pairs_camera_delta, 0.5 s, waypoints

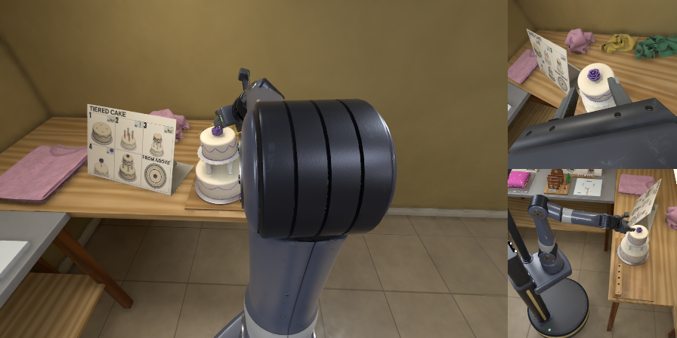R -79 -145 678, -44 -1 90, 84 -36 41, 58. Base. Camera 693, 0 -75 -66

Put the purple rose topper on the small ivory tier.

position x=+4 y=+0 z=-8 rotation rx=-0.1 ry=+0.0 rz=-0.1 | base forward=+0 left=+0 turn_left=+0.0
